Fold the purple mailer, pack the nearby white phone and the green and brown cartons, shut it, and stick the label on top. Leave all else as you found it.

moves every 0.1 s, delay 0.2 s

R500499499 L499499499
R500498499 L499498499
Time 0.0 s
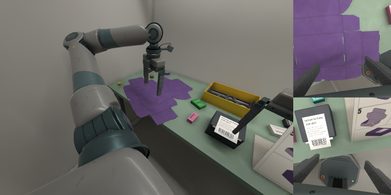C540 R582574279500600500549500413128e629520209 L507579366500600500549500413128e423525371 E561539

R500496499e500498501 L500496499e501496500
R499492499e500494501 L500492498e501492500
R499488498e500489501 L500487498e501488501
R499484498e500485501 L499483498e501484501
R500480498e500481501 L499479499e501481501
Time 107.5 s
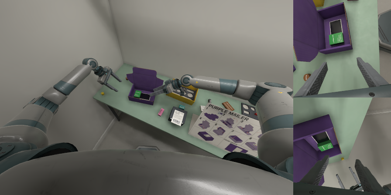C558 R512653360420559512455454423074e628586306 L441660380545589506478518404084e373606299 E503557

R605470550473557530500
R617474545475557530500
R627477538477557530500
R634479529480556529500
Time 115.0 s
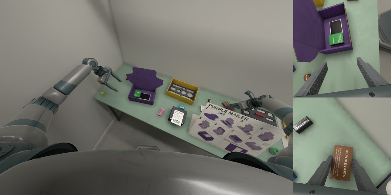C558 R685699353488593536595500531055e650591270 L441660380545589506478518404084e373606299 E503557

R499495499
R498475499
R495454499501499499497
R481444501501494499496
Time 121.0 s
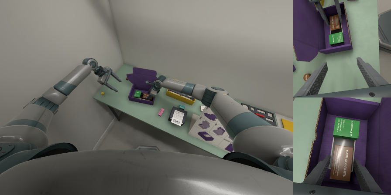C558 R501696377464593512524497597066e588607317 L441661380545589506478518404084e374606298 E503557

R500452496e513478510 L516460533492501495500
R500448496e513475511 L519461539491501495500
R494444497500500501500e509474512 L521470544491501495500
R486442497500500503500e504476512 L522481547492501496500
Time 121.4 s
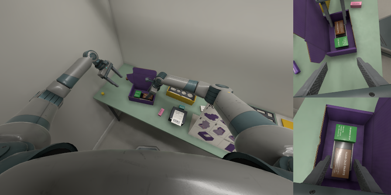C558 R501685376465593512524496597066e592604319 L445652387549587500478512403084e379602306 E503557

R482442498500500504500 L524493543493501496500
R482443499500500504500 L524503537494501497500
R482443499500500504500 L519506524496501498500
R480441499501499505500 L511504512
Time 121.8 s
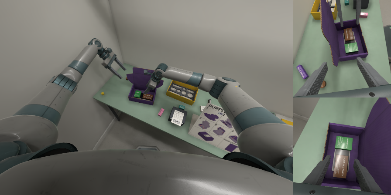C558 R496666376462592513524497597066e594595322 L452646403554584490476504403084e396594323 E503557

R480439499501499505500
R478439498501499505500
R478439502500500504500
R478441508500500504500e485472515
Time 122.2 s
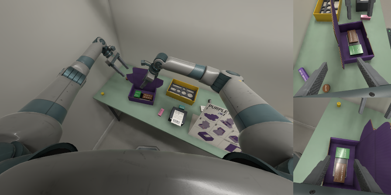C558 R490646376457589513524497597066e594588325 L455647408555583487475501403084e407589331 E503557

R479448521500500505500e481473515
R482458535501500505500
R485472548501500505500
R488485555501500505500
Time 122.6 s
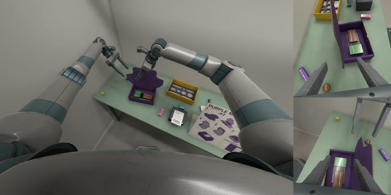C558 R483628380453587513524498597066e590579330 L455647408555583487476501403084e407589331 E503557

R490496559501500505500
R492504558501500504500
R495506544501500503500
R498505524
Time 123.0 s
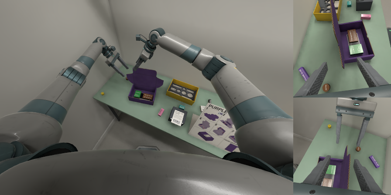C558 R478623399448584513524500597066e580575334 L455647408555583487476501403084e407589331 E503557

hold
hold
hold
hold
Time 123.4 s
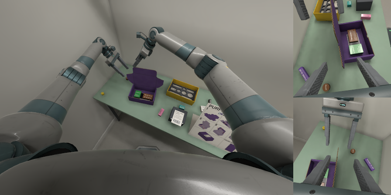C558 R477625407446583513523500597066e571574335 L455648407555583487476501403084e407589330 E503557

hold
hold
hold
hold
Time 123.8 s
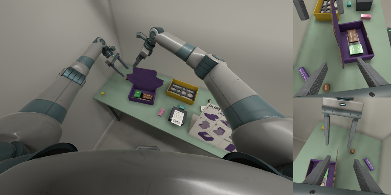C558 R477625407446583514524499597066e571575335 L455647408555583487476501403084e407589331 E503557

R502498498500500500460 L507508496499499500478
R502500499500500500460 L513519494498499500460
R501510500500500501460 L518527492498499501465
R501522501499500501464 L519527492498499501500
R501532501 L514519494
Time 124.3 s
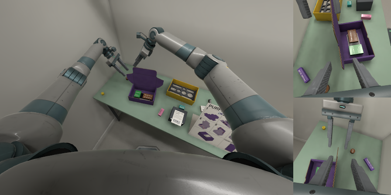C558 R477625408447583514524499597036e571575335 L457650407555583487476500403046e409590331 E503557

R501533501498499501500 L508510495
R501523500
R501512499
hold
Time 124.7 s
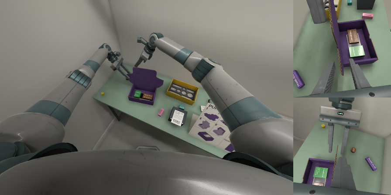C558 R477634408446583512523501597000e568579334 L461658406554583485477498403040e412593330 E503557

L501498498500500500480
hold
hold
hold
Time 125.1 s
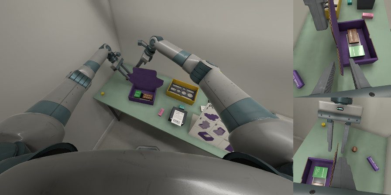C558 R477637409445583511523502597000e567581334 L461658405554583486477498403028e412594330 E503557

R500498497 L501498498500500500480
R499498492
R498498485e507501499
R496499477e512503498
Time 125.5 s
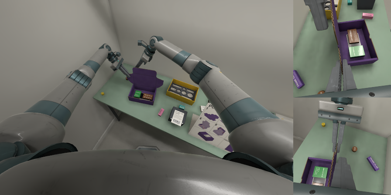C558 R477637409445583511523502597000e567581334 L461658406555583485477498403002e413593330 E503557

R495500471
R494510467
R493522465
R493533467
